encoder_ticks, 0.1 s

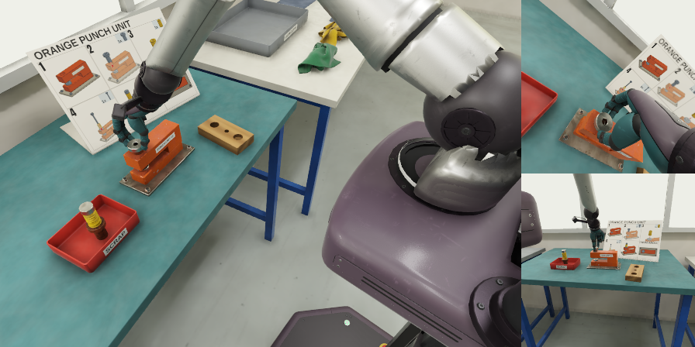R joints 2 66 9 78 37 0 -49, 692 82 127, -2 2 -100, 98 20 -1, 31, tips 15 22 124, 24 69 126, 6 68 125, -10 43 56, -22 42 51. Torso joints 918. Camera 68 396 683, 41 -55 -72, -79 -62 2
2065,2797,2148,2940,2474,2052,1493,31,15,22,124,24,69,126,6,68,125,-10,43,56,-22,42,51,918

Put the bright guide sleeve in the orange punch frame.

2072,2809,2157,2935,2469,2044,1489,16,18,46,118,22,56,122,6,59,121,-10,43,56,-21,41,51,918
